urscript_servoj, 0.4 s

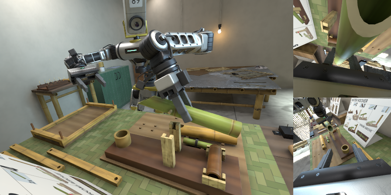R joints 84 21 -85 84 -74 29 -24, 540 115 239, 26 87 -41, 96 -29 0, 62. L joints 90 53 -87 71 62 -98 110, 536 470 171, 5 45 -89, -99 -6 -9, 39. Torso joints 392. Base. Camera 873 560 358, -79 -51 -35, -50 86 -12
servoj([1.4654, 0.3719, -1.4794, 1.4607, -1.2964, 0.5033, -0.4173]) # right
rq_move(110) # right
servoj([1.5717, 0.9228, -1.5231, 1.2433, 1.0897, -1.7043, 1.9254]) # left
rq_move(164) # left
set_torso([0.392])
set_base([0.000, 0.000, 0.0000])

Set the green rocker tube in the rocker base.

servoj([1.4640, 0.3724, -1.4786, 1.4614, -1.2956, 0.5033, -0.4193]) # right
servoj([1.5289, 0.8016, -1.5573, 1.0241, 1.0827, -1.5812, 1.8707]) # left
rq_move(187) # left
set_base([0.000, 0.000, -0.0001])
